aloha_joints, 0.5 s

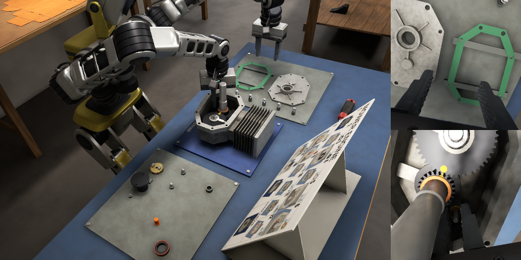R joints 125 -4 -120 91 -50 63 134, 377 64 900, 0 -1 -100, -85 -53 1, 14. L joints 129 57 -125 95 -70 88 -62, 447 331 955, -1 0 -100, -100 5 1, 60. Torso joints 314. Base. Camera 770 -687 1577, -40 61 -68, 87 49 -7
[2.258, 1.001, -2.186, 1.664, -1.219, 1.533, -1.077, 0.54, 2.187, -0.071, -2.100, 1.593, -0.879, 1.100, 2.333, 0.13, 0.314, 0.000, 0.000, 0.000]

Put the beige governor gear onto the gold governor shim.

[2.259, 1.002, -2.186, 1.665, -1.219, 1.533, -1.076, 0.54, 2.214, -0.055, -2.073, 1.584, -0.858, 1.143, 2.311, 0.27, 0.314, 0.000, 0.000, 0.000]
